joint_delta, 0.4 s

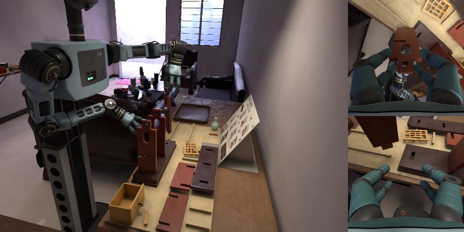R joints -24 -6 -63 103 -66 -58 144, 296 128 111, 79 21 -58, 26 -97 1, 59, tips 19 -38 131, 19 37 131, -19 38 131, -19 -38 131. L joints 88 61 -78 111 -77 100 -2, 410 225 319, -15 -11 -98, 58 -81 1, 50, tips 19 33 131, 19 -33 131, -19 -24 131, -19 23 131. Torso joints 839. Base. Camera 684 -833 628, -21 90 -39, 97 24 3

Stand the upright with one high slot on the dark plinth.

R500500500500500500501501t500500500i500500500m500500500r500500500 L494521489505559404753499t500500500i500500500m500516495r500484495
